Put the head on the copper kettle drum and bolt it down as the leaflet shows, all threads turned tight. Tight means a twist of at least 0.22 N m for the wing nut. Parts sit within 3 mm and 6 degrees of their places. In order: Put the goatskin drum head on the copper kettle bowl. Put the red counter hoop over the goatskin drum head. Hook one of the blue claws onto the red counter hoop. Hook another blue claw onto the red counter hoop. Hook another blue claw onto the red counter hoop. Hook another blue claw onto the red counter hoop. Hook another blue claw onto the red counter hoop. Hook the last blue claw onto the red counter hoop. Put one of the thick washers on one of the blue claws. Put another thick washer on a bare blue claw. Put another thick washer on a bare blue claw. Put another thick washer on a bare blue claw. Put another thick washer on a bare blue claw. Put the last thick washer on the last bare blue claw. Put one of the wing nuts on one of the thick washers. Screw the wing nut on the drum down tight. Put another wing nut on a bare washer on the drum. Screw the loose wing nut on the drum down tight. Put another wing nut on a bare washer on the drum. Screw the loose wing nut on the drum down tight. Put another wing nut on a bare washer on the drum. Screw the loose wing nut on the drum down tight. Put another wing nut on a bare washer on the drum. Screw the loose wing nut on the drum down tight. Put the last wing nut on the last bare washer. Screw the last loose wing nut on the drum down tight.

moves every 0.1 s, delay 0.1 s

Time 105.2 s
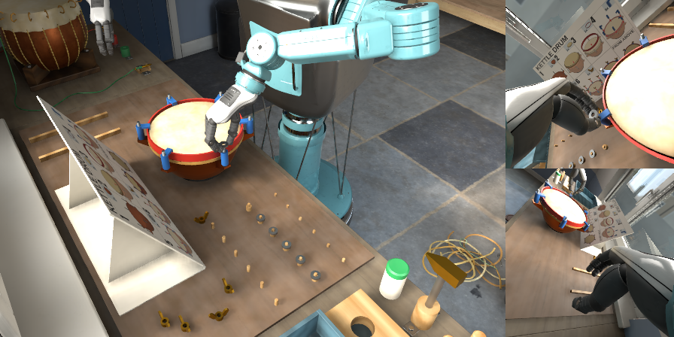C542 R396645548500600500512500401060t515509624i521584625m504584625e412624633 L482655447497600499577503564015t515468624i523439626m507438625e572589446

L500504500
L500505500
L500506500e498499500
L500506500t502496499
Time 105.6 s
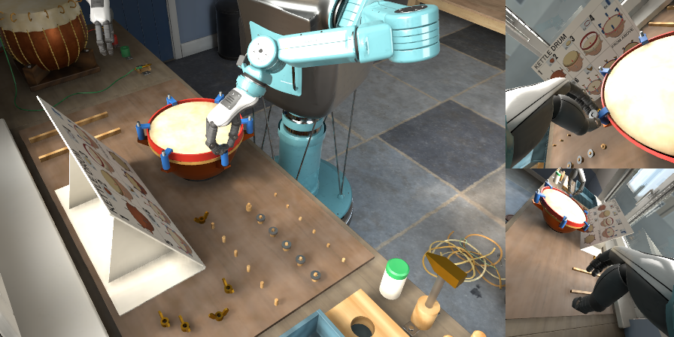C542 R396645548500600500512500401060t515509624i521584625m504584625e412624633 L483657447497600499577503564015t515468624i523439626m507438625e572590446

L500504500
L500504500
L500503500
hold
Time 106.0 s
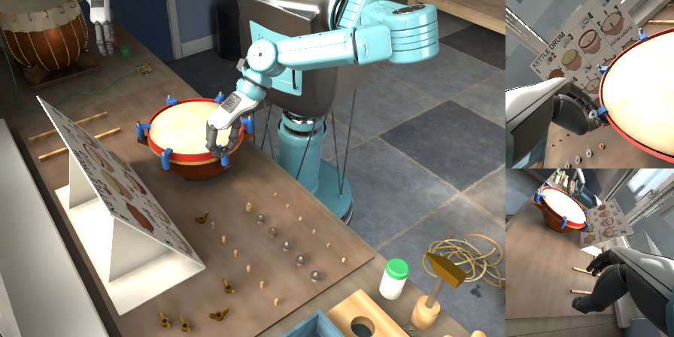C542 R396645548500600500512500401060t515509624i521584625m504584625e413624633 L483659447497600499577503564015t516468624i523439626m507438625e571590445

hold
hold
hold
Li500502499
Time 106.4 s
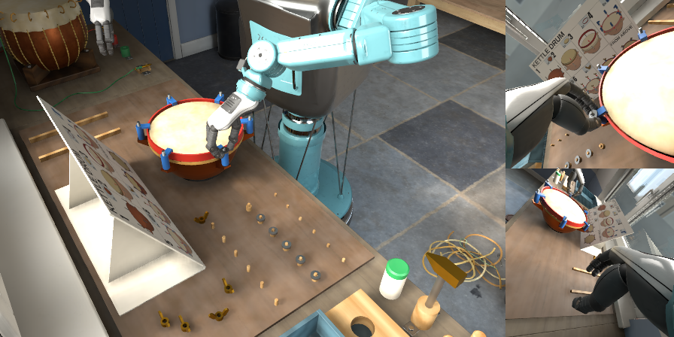C542 R396645548500600500512500401060t515509624i521584625m504584625e413624633 L483659447497600499577503564015t516468624i523439626m507438625e571590445

Lt500498500i500501500m500501500
Lt500501500i499500500m500499500
Li500499500
Lt500502500i500498500m500498500
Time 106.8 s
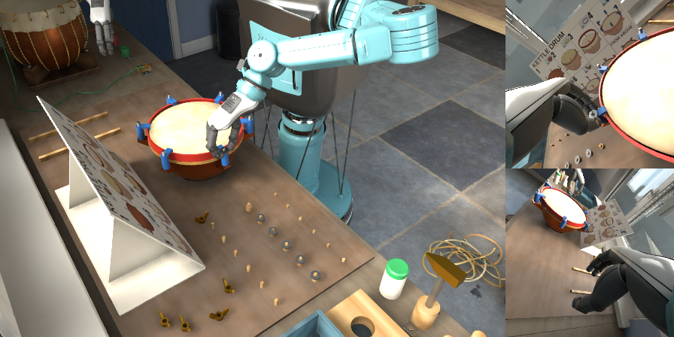C542 R396645548500600500512500401060t515509624i521584625m504584625e413624633 L483659447497600499577503564016t516469624i523439626m507437625e571590445

Lt500502500i500498500m500497500
Lt500504500i500497500m500496500
Lt500504500i500494500m500496500
hold
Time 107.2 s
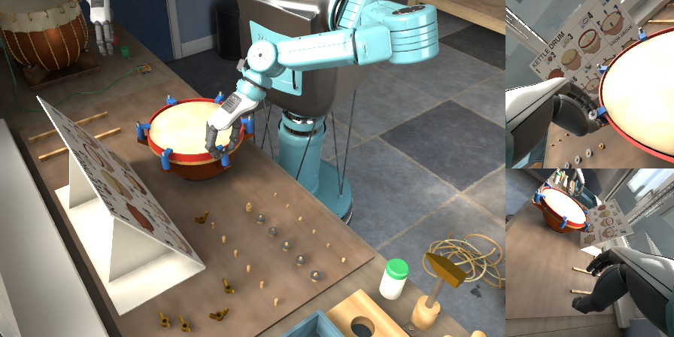C542 R396645548500600500512500401060t515509624i521584625m504584625e413624633 L483659447497600499577503564022t515472624i523436626m507434625e571590445

Lt500502500i500497500
hold
L500493500
L500482500
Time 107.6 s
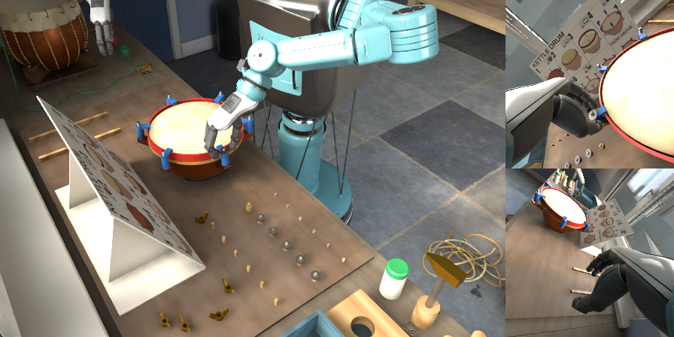C542 R396645548500600500512500401060t515509624i521584625m504584625e413624633 L483659447497600499577503564028t515474624i523432626m507432625e571590445

L504479491
L511485477
L518506467500501500500
L524530465500503499500e527528497
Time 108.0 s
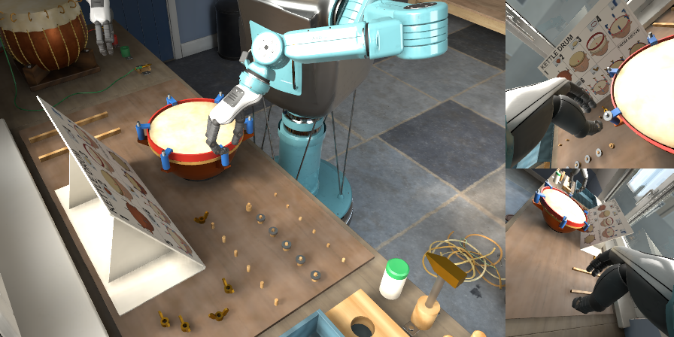C542 R396645548500600500512500401060t515509624i521584625m504584625e413624633 L485652441497600499577503564028t515474624i523432626m507432625e576589446

L528545469500504499500e525533498
L529547473500504499500e525533501
L526541479500504499500e520527502
L522535484500503499500
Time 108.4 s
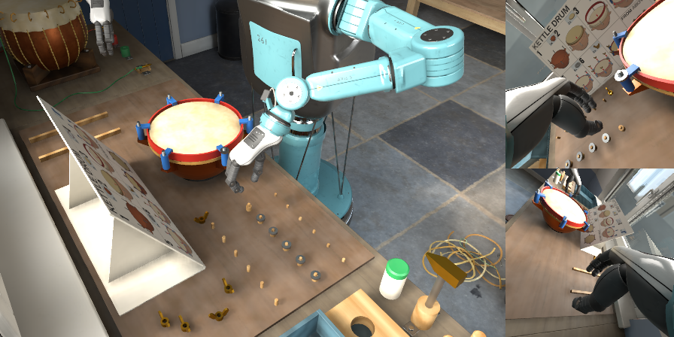C542 R396645548500600500512500401060t515509624i521584625m504584625e412624633 L497670428499600500580501560028t515474624i523432626m507432625e587601445

L515530490500502499500
L508524494e503513500
L504515498e502511500
L501506499
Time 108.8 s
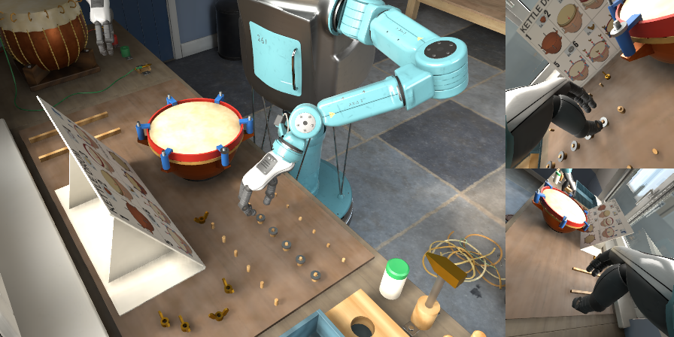C542 R396645548500600500512500401060t515509624i521584625m504584625e412624633 L502682424500600500582500557028t515474624i523432626m507432625e591608446

hold
hold
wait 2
L500501500
L501507501
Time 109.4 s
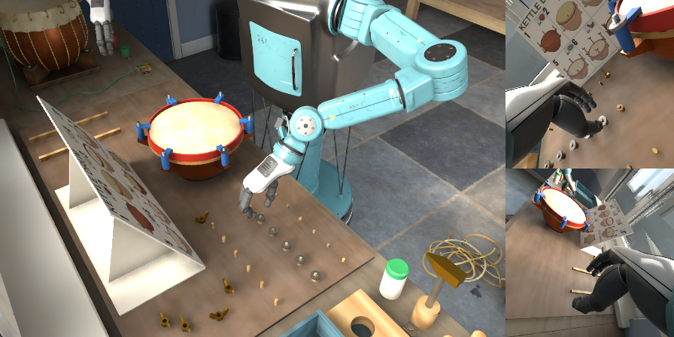C542 R396645548500600500512500401060t515509624i521584625m504584625e412624633 L502682424500600500582501558028t515474624i523432626m507432625e591609446

L502514501
L502517501
L501515500
L501511500
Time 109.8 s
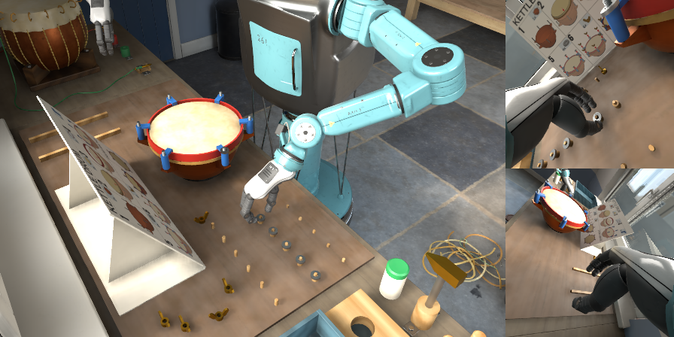C542 R396645548500600500512500401060t515509624i521584625m504584625e412624633 L503688425500600500582500557028t515474624i523432626m507432625e590611446

L500507500
L500503500
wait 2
L500500500t500495500i500506500m499506500
Lm499510500
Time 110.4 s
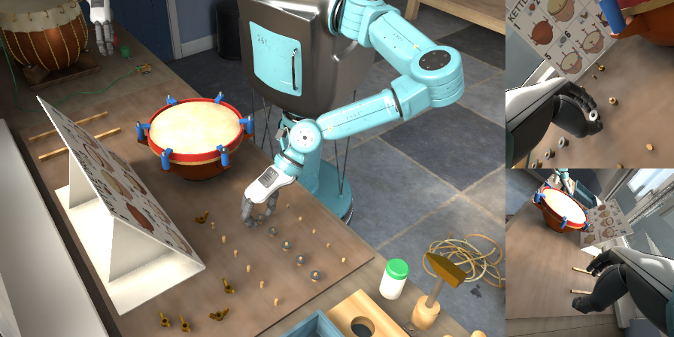C542 R396645548500600500512500401060t515509624i521584625m504584625e412624633 L503690424500600500582501558028t515474624i523432626m507432625e590612445

Li500506500m500505500
Lt500496500i500506500m500505500
Lt500501500i500501500m500501500
Lt500497499i500502499m500503499
